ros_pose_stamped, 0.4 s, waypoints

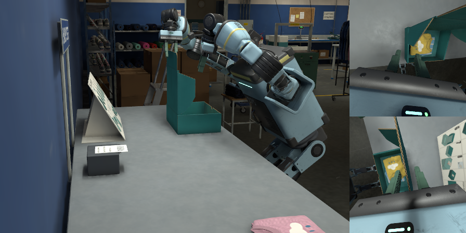R 578 2 364, 6 43 -90, 100 -1 6, 34. L 489 210 324, 20 -23 -95, -21 -96 19, 34. Base. Camera 965 1810 515, -21 -95 -24, -98 22 0
right_pose: {position: {x: 0.5785, y: 0.0018, z: 0.3637}, orientation: {x: -0.687, y: -0.692, z: -0.176, w: 0.134}}
right_gripper: {position: 0.0340}
left_pose: {position: {x: 0.4887, y: 0.2097, z: 0.3236}, orientation: {x: 0.983, y: -0.095, z: 0.112, w: 0.107}}
left_gripper: {position: 0.0343}
base: {forward: 0.0000, left: 0.0000, turn_left: 0.000}

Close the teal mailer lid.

right_pose: {position: {x: 0.5787, y: 0.0149, z: 0.3353}, orientation: {x: -0.700, y: -0.679, z: -0.157, w: 0.155}}
left_pose: {position: {x: 0.4887, y: 0.2098, z: 0.3236}, orientation: {x: 0.983, y: -0.095, z: 0.112, w: 0.107}}
base: {forward: 0.0001, left: 0.0000, turn_left: 0.000}
